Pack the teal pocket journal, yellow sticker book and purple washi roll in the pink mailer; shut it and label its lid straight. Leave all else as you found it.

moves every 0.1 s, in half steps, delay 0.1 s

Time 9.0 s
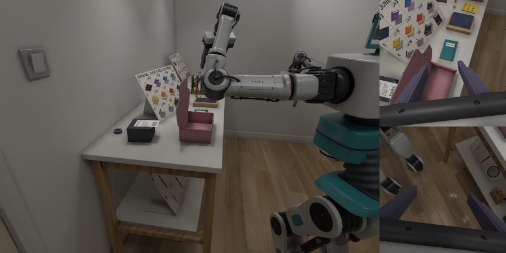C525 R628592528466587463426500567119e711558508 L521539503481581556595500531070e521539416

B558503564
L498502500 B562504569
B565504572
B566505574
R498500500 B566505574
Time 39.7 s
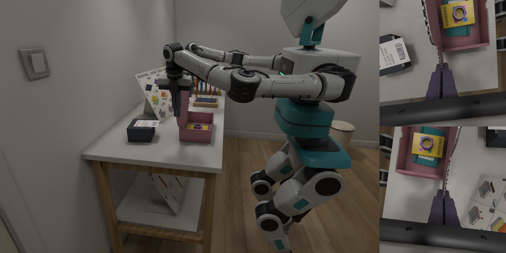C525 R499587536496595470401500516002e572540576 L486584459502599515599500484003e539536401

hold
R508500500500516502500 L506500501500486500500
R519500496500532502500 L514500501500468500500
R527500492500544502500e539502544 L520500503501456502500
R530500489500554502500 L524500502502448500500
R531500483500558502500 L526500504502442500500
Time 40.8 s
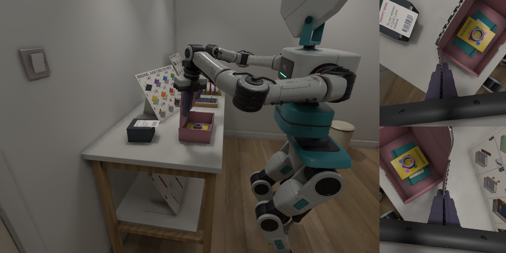C525 R510587530469593483442495581002e585541591 L495585461484598514582505557002e542540389

R515508471495558511500 L522506518508442508500
R513508470495558513500 L522506518510442511500
R511508470493558513500 L520508519512442511500
R509510469492556517500 L518510519514444512500
R509516471492550523500 L519514517516452518500
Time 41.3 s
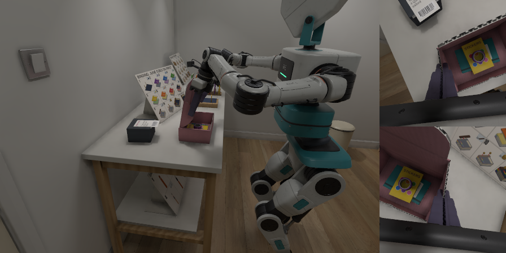C525 R514589522453588501495496600002e581543587 L501586466468594509539504592002e542541389

R510522476494542532500 L522520511516460529500
R514530485500524541500 L524528504515478539500
R516536494507508547500e501540494 L523534497513494546500
R513532497507502541500e501522496 L519530496509498541500
R509522498506500528500e496508493 L513522499506500528524
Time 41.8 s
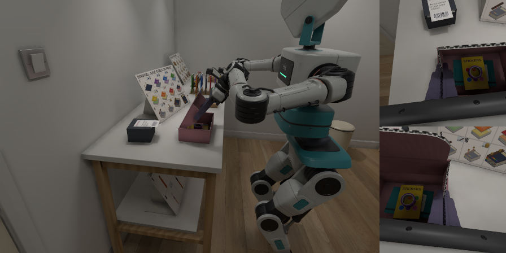C525 R518596517427567516525504597002e577551581 L507592468438578510511496599002e543549387

R504512499503500513500e496504493 L504512499503500513500
Re497500495
L500500500
hold
hold
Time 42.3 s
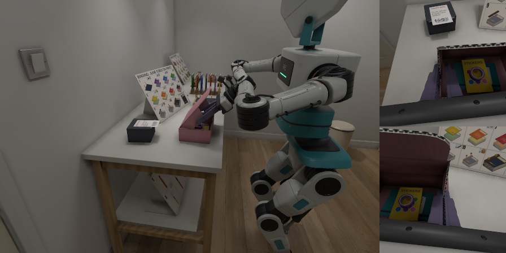C525 R519599517419556518525505597002e576552580 L509595468428568512511495599024e544553386

L502496499
L522480493
L544464488500502498500e497474495
L554456482497514489500e503450472
L552456480494528476500e516446444
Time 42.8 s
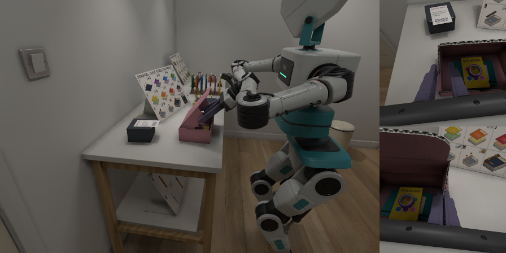C525 R519599517419556518525505597002e576552580 L514591467428569513512494599026e544550385

L542464479492540467500e530456429
L529470482490546465500
L518464486490548465500
L511454488490550467500
L503444495489552470500
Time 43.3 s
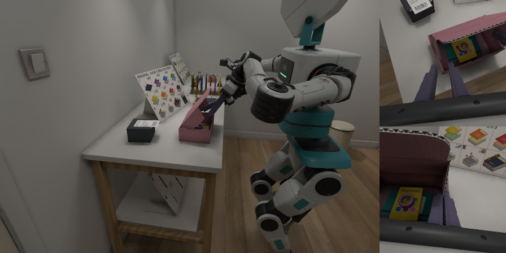C525 R519599517419556518525505597002e576552580 L524581462458587527545494589026e551539370

L496436499488552472520
L486426509489556479500
L472420522494558484540
L461426542501558488540
L454440561508558492534
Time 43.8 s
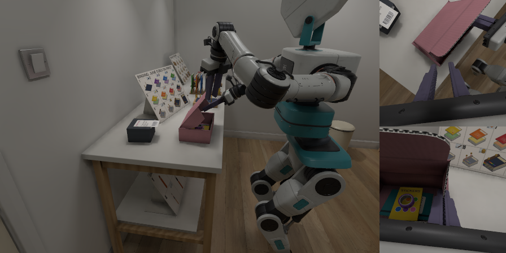C525 R519599517419556518525505597002e576552580 L521562463495595531582486556039e547530378

L454470579514558493500
L459500593516556494500
L470534598516552494500
L480554592514546493500
L487554571510536494500
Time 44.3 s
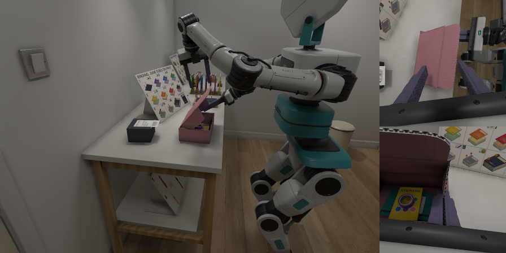C525 R519599517419556518525505597002e576552580 L511556485523590538597474503073e539528407

L493544548507524498500
L496526524504510501500
L496512507
L496504501500500502500
L498502500
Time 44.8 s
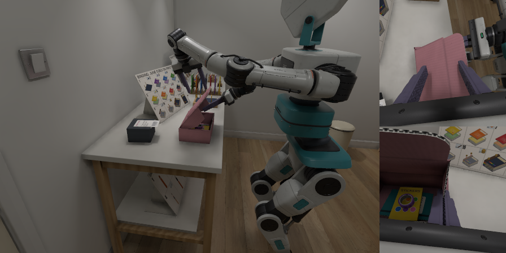C525 R519599517419556518525505597002e576552580 L509565496534587537594471482073e540530423

hold
L502502499
L511510497
L522520495499498498500
L524526495
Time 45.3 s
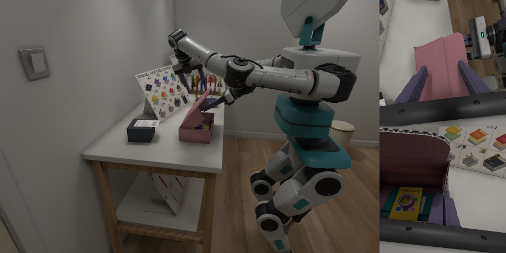C525 R519599517419556518525505597002e576552580 L510566496533587537594472482073e539531422

L523528497500500498500
L521534497
L515538497
L509542498
L502544500499500504491
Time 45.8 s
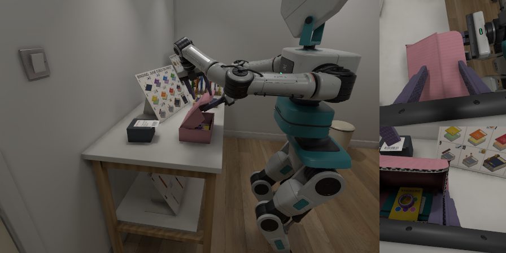C525 R519599517418555518525505597002e576553580 L516573495534586537594470483073e538538415

L496540501503500515500
L491530502506500528478
L487526501508498543500
L490526500507500549490
L490520500508500543492
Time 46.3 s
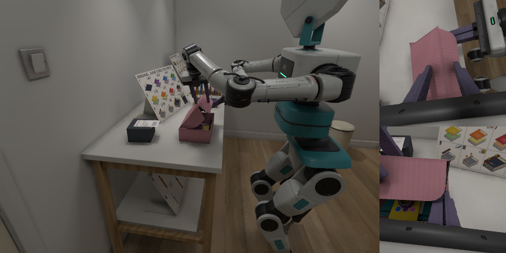C525 R519599517419555518525505597002e576553580 L515581495517590540598489482052e539543405

R500500500500500498516 L494518501505500530500
L494514501502500517500
hold
R500500500
L496506501498500500497
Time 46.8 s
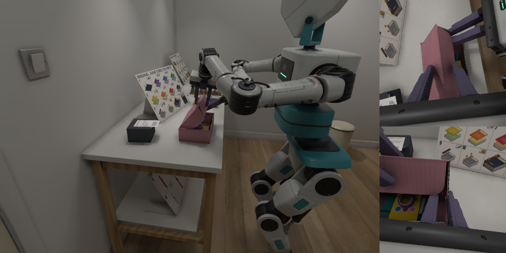C525 R519599517419556518525505597018e576553580 L514583495494589544597515482044e540545397

L496506501498500500509
R502502499499500498500 L496506499500500500500
R522500495496500485500e496478499
R543498492494500472500e494460501
R549496491495500468500e495462503 L496506499500500502490
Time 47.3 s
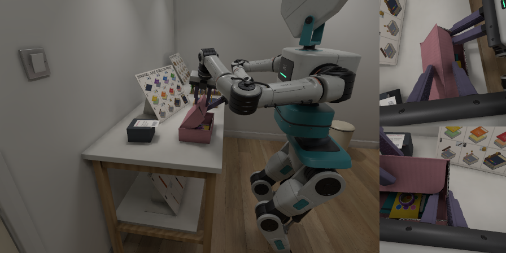C525 R521599517422560517525505597018e576551580 L514583495495590544597514482044e540545397

R548496497495502470500 L498508500499500504500
R539490528494512472500 L502518499501500515500
R529484558494520474500 L511530497504500528500
R519486556496518481500 L511530497506500528500
R507494529 L507518498503500513509
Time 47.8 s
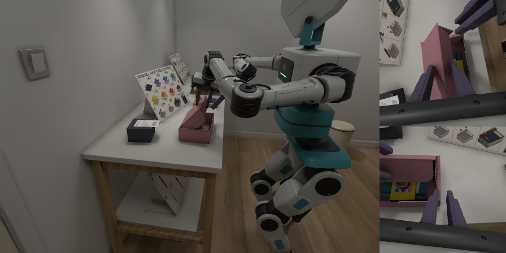C525 R532596522442579518533503594018e579543584 L515586495485588546595526483035e541546393

R500500508500504498500
hold
R498500500500500500500
L498504500498500500497
hold
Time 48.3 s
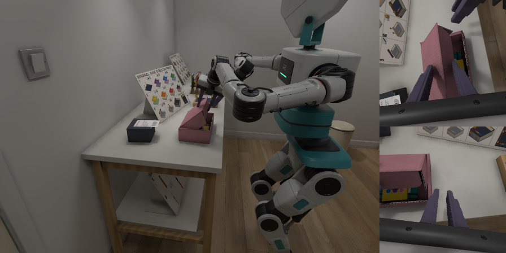C525 R533595526446582520537502593018e581543586 L517588495480586547593531483045e542548391

L500500500500500500509
hold
hold
hold
hold
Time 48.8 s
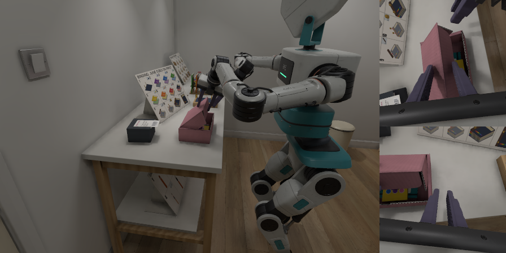C525 R533595526446582520537502593018e581543586 L517588495480586547593531483044e542548391

L502514499503500513500
L507528496506500528500
L510538494506502534500
L508542494506500536500
L507540496505500532500
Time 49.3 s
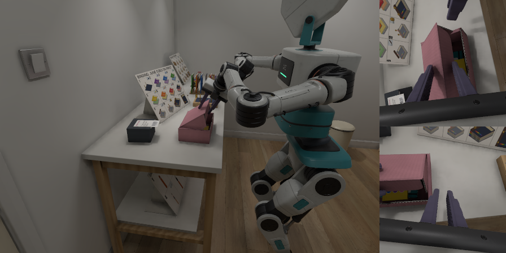C525 R533595526446582520537502593018e581542586 L518592494466579550586548484044e544551387

L507532498504500526500
L502520499503500515500
hold
L500504500
hold
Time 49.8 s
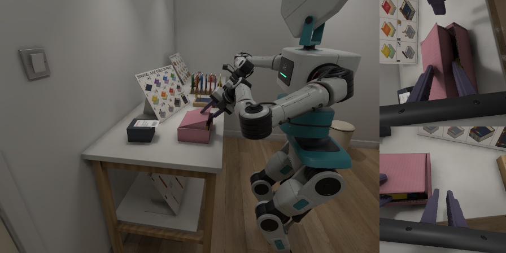C525 R533595526446582520537502593018e581543586 L520598494450569553575565486044e546558384

L500504500499500498500
L500504500497500487500
L502506499494500474503
L504508499491500461500
L505510497489498452505
L505510497490498448500
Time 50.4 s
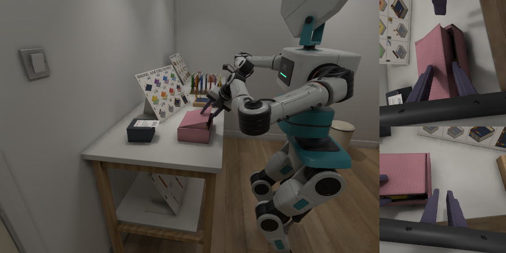C525 R533595526446582520537502593018e581543586 L521599494464579550585550484045e545555385

L507512498488500446508
L506512499488500448500
L506512501491500453500
L506512501493500461500
L504512501494500472500
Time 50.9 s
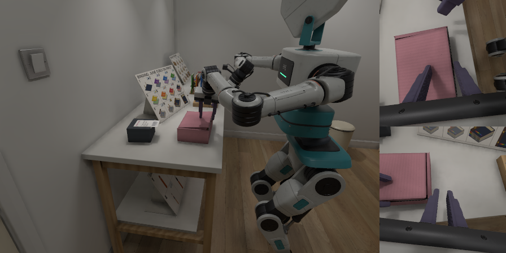C525 R533595526446582520537502593018e581543586 L522601493505591542598503482053e542553395

L502508500497500485500
hold
L502504500
hold
L502498500
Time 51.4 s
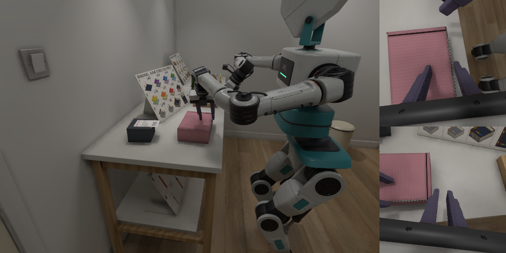C525 R533595525446582520537502593018e581543586 L522602493517590540598490482053e541553398

L498472500500500502500
L487444495502500507500
L446444479512500526500
L405462460522500544500
L382478451529500552500
